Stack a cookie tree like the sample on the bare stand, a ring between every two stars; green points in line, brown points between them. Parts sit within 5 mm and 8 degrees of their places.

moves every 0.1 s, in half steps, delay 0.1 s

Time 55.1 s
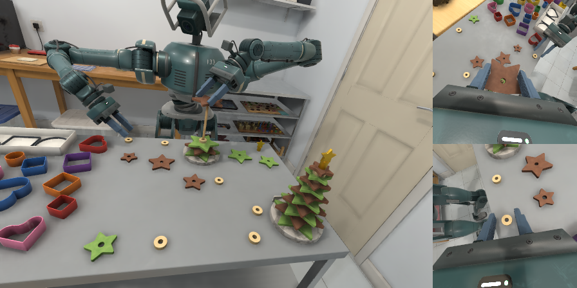C531 R435598409571571501502500400040e349551466 L498555397442571459443501582059e593514460

R503514500 L499506498
R504526502 L497510500
R504532502 L497516500
R500530500 L498516501
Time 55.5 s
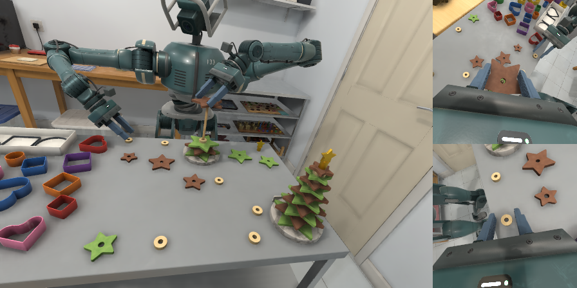C531 R436601409571570502502500400040e349551465 L498557397442571459443500582059e593514460

R500522500 L500520500
R500512500498500501497 L500526500
R500506500 L500542500
R500502500500500500497 L500560500
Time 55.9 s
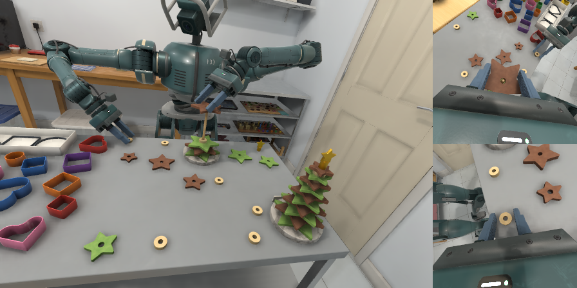C531 R436605409571571501502500400037e349550464 L498562397442571459443500582059e593515459

L500580500
R500500500500500500497 L500590500e496520480
L500592500501500502500e492520478
R500500500500500500497 L500582500
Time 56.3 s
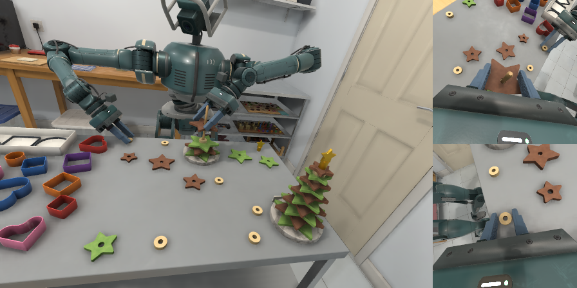C531 R436605409571571501502500400031e349550464 L498578397442571459443500582059e593519455

R500500500 L500556500
R500500500500500500497 L501532502500500500510
L500514500
R500500500500500500497
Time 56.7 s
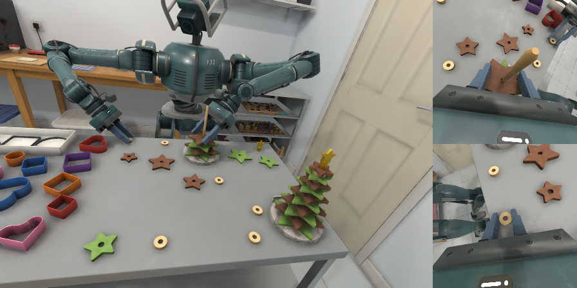C531 R436605409571571501502500400027e349551464 L498589397442570460443500582064e592523452

hold
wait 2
R503474500 L516482510
R510446499500502500500 L535466520500498500500
R535424494500506500500 L562462526500488500500
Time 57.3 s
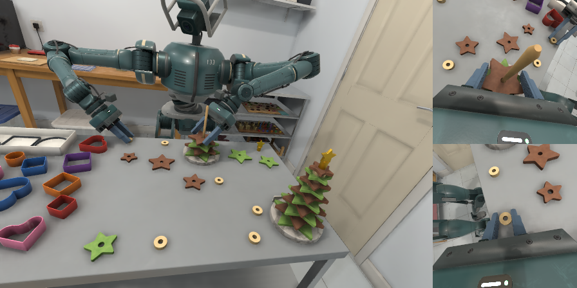C531 R436604409571571501502500400026e349551464 L499588398442571460443500582069e593523453

R559420492500512500500 L583470524500478500500e553498581
R577422489500516500500 L598492513500472500500e553512584
R585426488502518499500 L600514504500472500500e553542578
R588430486502520499500 L598536498502470499500e546560566
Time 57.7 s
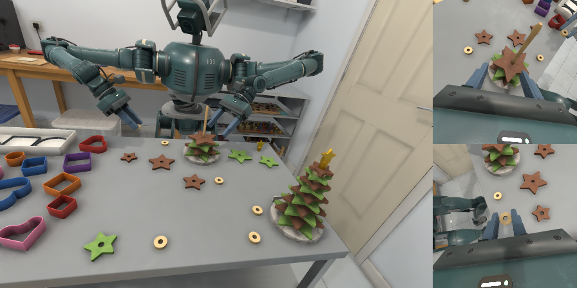C531 R446588408570571496494500400026e351546458 L515582402447570452433500574069e604523469

R589432487502520499500 L593548495502470499500e535562557
R589432487499520498500e547432431 L570552496500476500500e525556542
R587434488499520498500e556424436 L544552496500484500500
R587432488502520499500e566418441 L521540497
